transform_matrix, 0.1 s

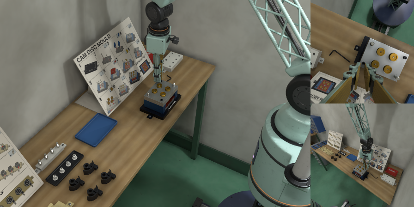R 673 -128 110, 0 0 -100, -25 97 1, 13. Camera 54 994 1122, 36 -64 -68, -87 -50 1
matrix: -0.968 -0.251 -0.004 0.673 -0.251 0.968 0.005 -0.128 0.002 0.006 -1.000 0.110; gripper: 0.013

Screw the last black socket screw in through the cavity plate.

matrix: -0.964 -0.267 0.005 0.673 -0.267 0.964 0.000 -0.127 -0.004 -0.001 -1.000 0.117; gripper: 0.016
